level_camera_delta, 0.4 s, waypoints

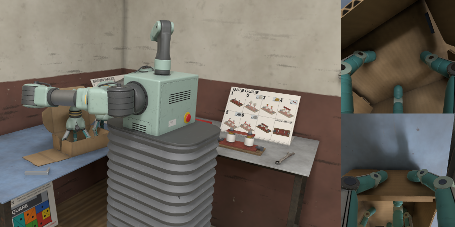R -317 545 1557, -3 100 0, 36 1 -93, 42, tips 0 -29 145, 24 13 145, -27 15 146. L -431 573 1464, 1 100 1, -63 1 -78, 83, tips 0 50 147, 44 -25 147, -42 -24 147. Base. Camera 590, 1 25 97, 100 -6 0

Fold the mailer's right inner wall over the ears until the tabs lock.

R506502500481500514474t500512498i488494496m515492495 L500520498498500500503t500499500i497497501m494495501 B500500500
